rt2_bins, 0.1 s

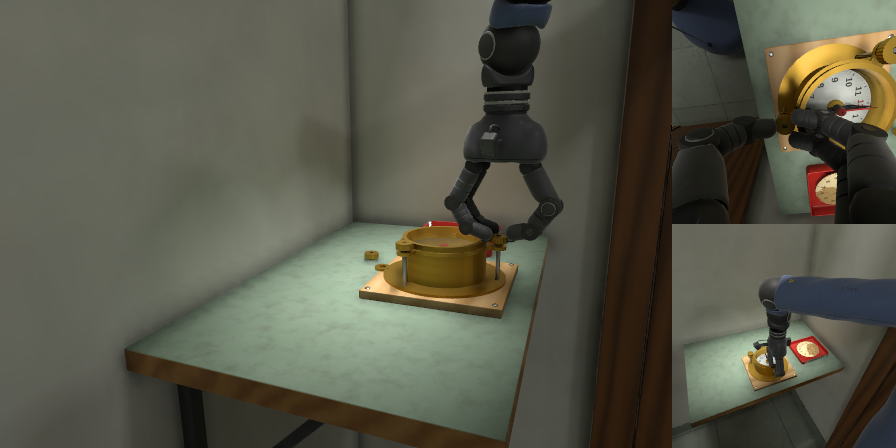R 627 -74 82, 0 0 -100, 82 57 0, 15, tips 0 -20 158, 15 17 160, -15 17 160. Base. Camera 41 374 279, 92 -31 -23, -33 -94 -3

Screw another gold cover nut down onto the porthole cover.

0 128 128 128 128 128 128 224 128 127 128 128 129 128 128 129 128 128 128 128
